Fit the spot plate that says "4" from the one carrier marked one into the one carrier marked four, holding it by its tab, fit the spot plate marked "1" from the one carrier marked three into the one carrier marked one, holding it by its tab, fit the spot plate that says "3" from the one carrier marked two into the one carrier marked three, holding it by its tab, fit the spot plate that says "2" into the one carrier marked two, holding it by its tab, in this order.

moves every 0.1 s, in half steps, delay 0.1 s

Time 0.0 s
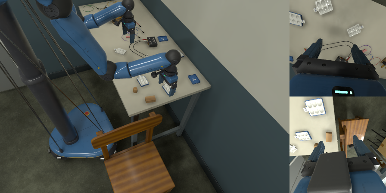C553 R536708423500600500549500413094e458668417 L479702527500600500451500587094e404668514

hold
B500500498
B501502491
B502503482
L500500500 B503505474
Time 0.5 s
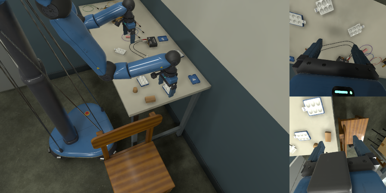C553 R535708421500600500547500412094e458668416 L480702526500600500453500588094e405668514

B504506466
B506508457
B507509450
B507510444
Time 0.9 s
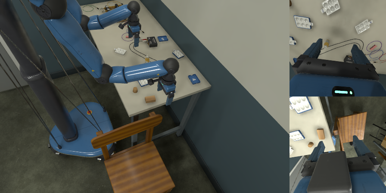C553 R531708406500600500537500407094e454668411 L489702517500600500463500593094e412668514

B508511437
B509512432
B509513428
B509513424
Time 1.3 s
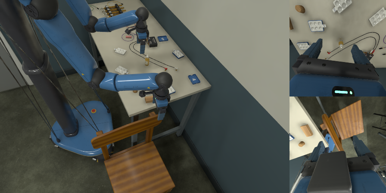C553 R521708383500600500517500402094e447668404 L501702500500600500483500598094e424668513

B510513421
B511514420
B511514420
B510514421
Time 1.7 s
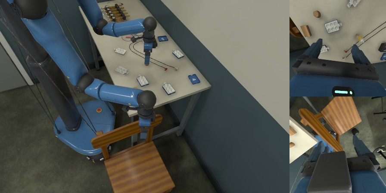C553 R498708356500600500490500401094e431668395 L511702474500600500510500599094e443668505

B510513422
B510513424
B509513427
B508512432
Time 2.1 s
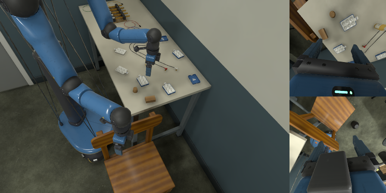C553 R474708337500600500467500406094e418668391 L514702449500600500533500594094e455668496

B508511437
B508510443
B507509449
B505508457
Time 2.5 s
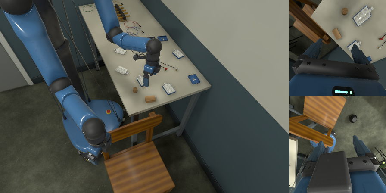C553 R453708328500600500451500413094e407668391 L513702430500600500550500587094e463668487

B504506465
B503505473
B502503481
B501502490
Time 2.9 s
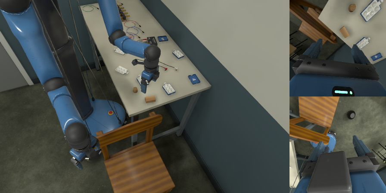C553 R442708325500600500443500418094e402668391 L511702421500600500557500582094e466668483

hold
hold
hold
hold
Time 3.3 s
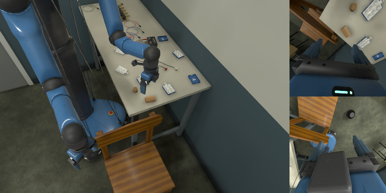C553 R442708324500600500443500418094e402668391 L511702421500600500557500582094e466668482

hold
R500502500 L500502500
R500514500e500514500 L500514500e500514500
R500528500e500530500 L500528500e500530500
R499540502e500540500 L499540502e500540500
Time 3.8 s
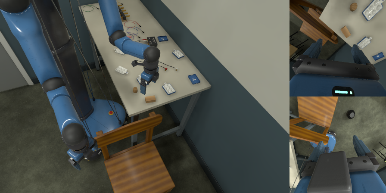C553 R441710324500600500443500418094e402671391 L510704421500600500557500582094e466671482

R500550500e499542502 L500550500e499542502
R500550500e499542502 L500550500e499542502
R500540500e500540500 L500540500e500540500
R500536500e500540500 L500536500e500540500
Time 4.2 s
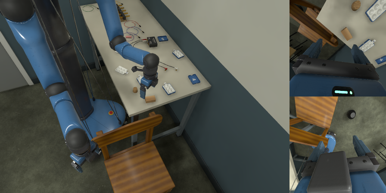C553 R442720324500600500443500418094e402678392 L511714421500600500557500582094e466678483

R500538500e500540500 L500538500e500540500
R500540500e500540500 L499540502e500540500
R500538500e500540500 L500538500e500540500
R500538500e500540500 L500538500e500540500
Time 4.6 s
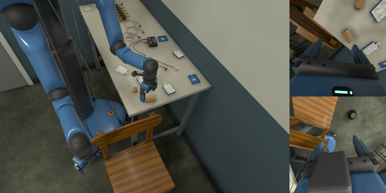C553 R442730324500600500443500418094e402689392 L510724421500600500557500582094e466689483

R499536502e500540500 L500536500e500540500
R499526502e501540498 L499528502e501538498
R500512500e501524498 Le502524497
L500502500
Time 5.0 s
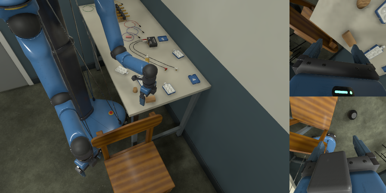C553 R441737325500600500443500418094e402697391 L510731421500600500557500582094e466697482

hold
hold
hold
L510500521495498497460
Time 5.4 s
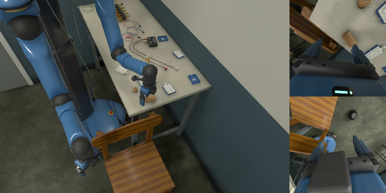C553 R442737324500600500443500418094e402696391 L510731421500600500557500582094e466697482

L519500547492492494460
L529500572493478493460
L536500586494464494460
L539500593495450497460
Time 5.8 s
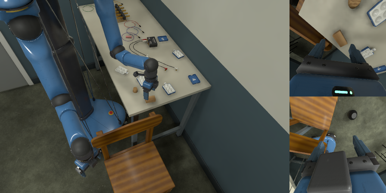C553 R442737324500600500443500418094e402696391 L517730435505600495543502590063e463700493

L538500595496442499469
L540500596497438501500
L540500596497436501500
L538500595497436501500
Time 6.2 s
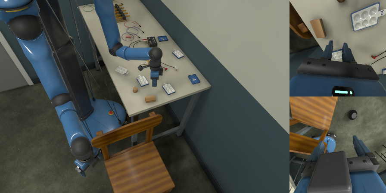C553 R442737324500600500443500418094e402696391 L526730456507600494498506600032e460702501

L538500595498438499500
L540500596500438500500
L538500598499438502500
L540500596499438502500
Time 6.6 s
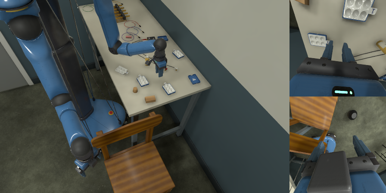C553 R442737324500600500443500418094e402696391 L534730478509600496452508587032e459703506

L540500596499438502500
L538500598499436502500
L538500598499436502500
L540498596499438502500
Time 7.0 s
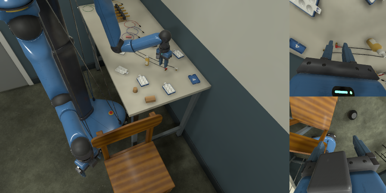C553 R442737324500600500443500418094e402696391 L541731497509600498420508560032e462702508

L538500595499438502500
L537500596498438503500
L538498598499438504500
L538498595498438506500
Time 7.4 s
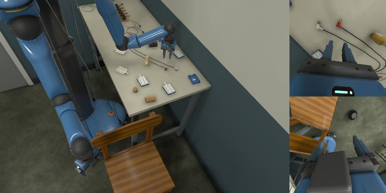C553 R442737324500600500443500418094e402696391 L551730521506600500401506510032e473700513

L538500595498438506500
L537500596500438507500
L535500595498440506500
L536506591501450503500
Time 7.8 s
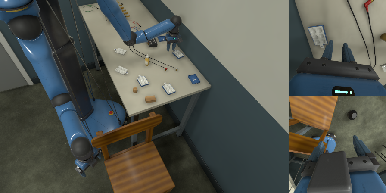C553 R442737324500600500443500418094e402696391 L559731542500600500407500463032e485694522

L535516585502462501500
L524526562501476498500
L514530533501490498500
L507520512
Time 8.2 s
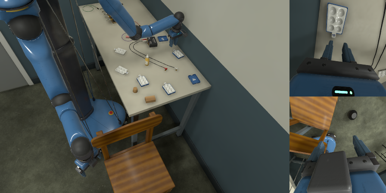C553 R442737325500600500443500418094e402696391 L564736556499600500416499445032e491690528

hold
hold
hold
hold
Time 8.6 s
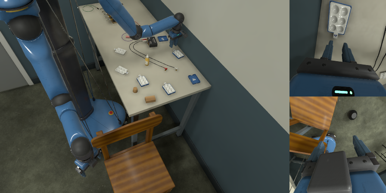C553 R442737324500600500443500418094e402696391 L565737556500600500416500445032e491690528

L512516501
L520530499
L517538499
L510540499500502500500
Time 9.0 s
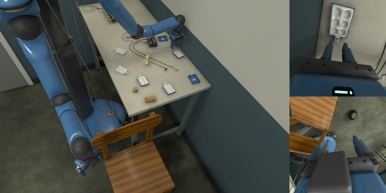C553 R442737324500600500443500418094e402696391 L568743556500600500416500445032e493688528

L504530501
L500518500
L500508500
hold
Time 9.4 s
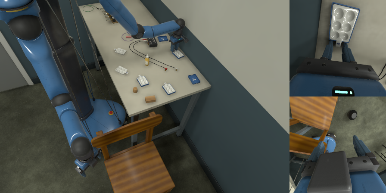C553 R442737324500600500443500418094e402696391 L568748556500600500416500446032e493688528

hold
L498500499500500500468
hold
hold
hold
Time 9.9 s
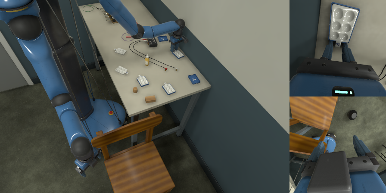C553 R442737324500600500443500418094e402696391 L568748556500600500416500446025e493688528

hold
hold
hold
hold
L500484500
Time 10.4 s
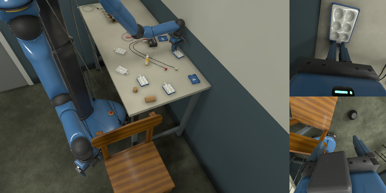C553 R442737324500600500443500418094e402696391 L568748556500600500416500446014e493688528

L500470500
L502460501
L499460502
L499474502
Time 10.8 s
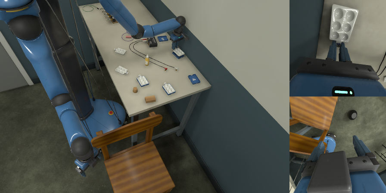C553 R442737324500600500443500418094e402696391 L568740556500600500416500446014e494688528

L500490500
hold
hold
L505496474
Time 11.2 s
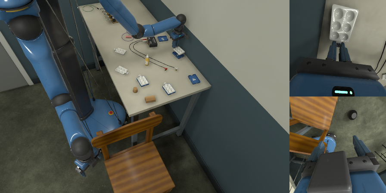C553 R442737324500600500443500418094e402696391 L568739556500600500416500446014e494688528

L510490445498502499500
L517488417498508499500
L522486402500512500500
L524488396500512500500
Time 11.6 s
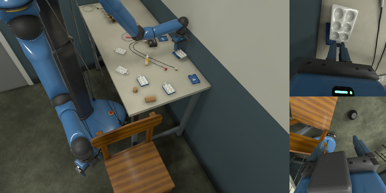C553 R442737324500600500443500418094e402696391 L572737539500600500413500450014e495689522

L524490396498512499500
L522494395498512499500
L523498393500512500500
L523500393500514500500
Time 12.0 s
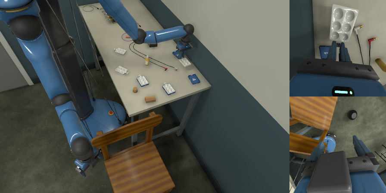C553 R442737324500600500443500418094e402696391 L576736519500600500409500458014e497688515

L522502395498514499500
L524506396498512499500
L522508402498510499500
L517506420498508499500
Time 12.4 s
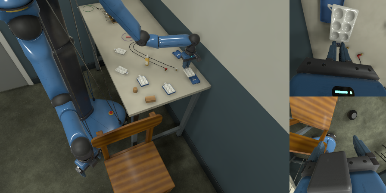C553 R442737324500600500443500418094e402696391 L582737495500600501406500467014e502684505

L512506443
L505502470
hold
hold
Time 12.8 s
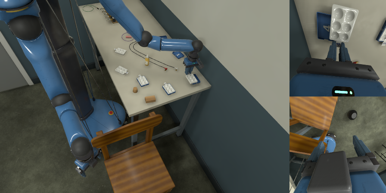C553 R442737324500600500443500418094e402696391 L584738484500600500405500469014e505681499

hold
hold
L500500500
hold
hold
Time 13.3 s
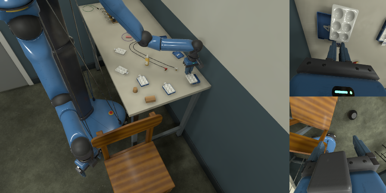C553 R442737324500600500443500418094e402696391 L584738485500600500405500469014e505681499

hold
L514500514
L529506529
L536516536
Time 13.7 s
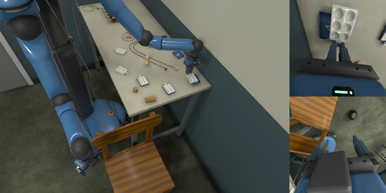C553 R442737324500600500443500418094e402696391 L587739488500600500405500469014e508678501

L537524534500502500500
L525524524
L509522508
L502518501
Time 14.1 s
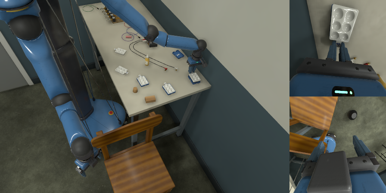C553 R442737324500600500443500418094e402696391 L592745493500600500405500470014e514672502

L500512500
L500510500
L500512500
hold
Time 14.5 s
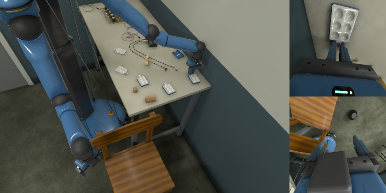C553 R442737324500600500443500418094e402696391 L592748493500600500405500470014e515671502

hold
hold
L497500501500500500518
hold
L500500500
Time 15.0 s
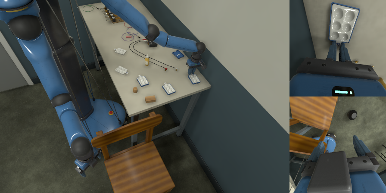C553 R442737324500600500443500418094e402696391 L592748493500600500405500470014e515671502

hold
L500500500
hold
hold
hold
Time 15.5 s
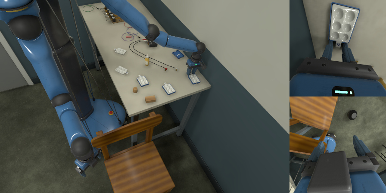C553 R442737324500600500443500418094e402696391 L592748493500600500405500470032e515671502

L500480500
L496460499
L473450497
L447452496500498500500
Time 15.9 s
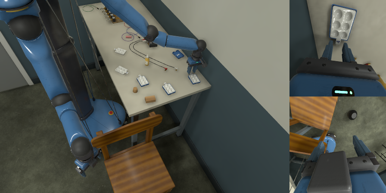C553 R442737324500600500443500418094e402696391 L592742493500600500405500470032e513673502

L425464493500496500500
L406482490499496502500
L395498488499496502500
L394504490501496503500
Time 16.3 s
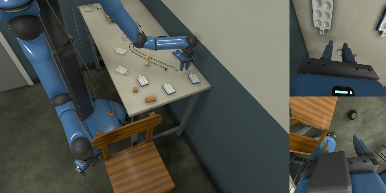C553 R442737324500600500443500418094e402696391 L571736491501600499406501467032e493690503

L394506490501496503500
L394506490500496500500
L394504490500494500500
L394504490
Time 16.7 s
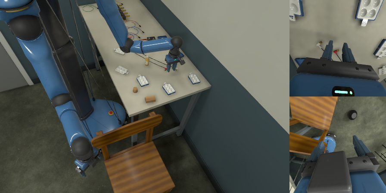C553 R442737324500600500443500418094e402696391 L548736488501600500407501464032e472700505

L396506491500496500500
L394506490498496499500
L395506488498494499500
L397506489
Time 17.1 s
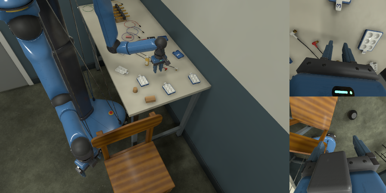C553 R442737324500600500443500418094e402696391 L525737486503600499408502460032e451704509

L397504492501496503500
L400504491499496504500
L415504491499498504500
L437504494501498503500
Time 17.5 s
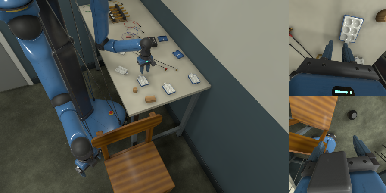C553 R442737324500600500443500418094e402696391 L504738484501600500409501458032e433703516

L463502497
L487500498501500503500
hold
R500500500
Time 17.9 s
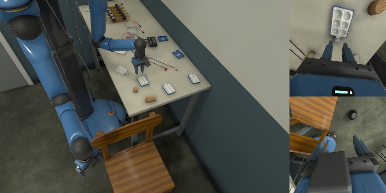C553 R442737324500600500443500418094e402696391 L499738484500600500409500458032e430702518

hold
L502512501
L502526501
L502532501
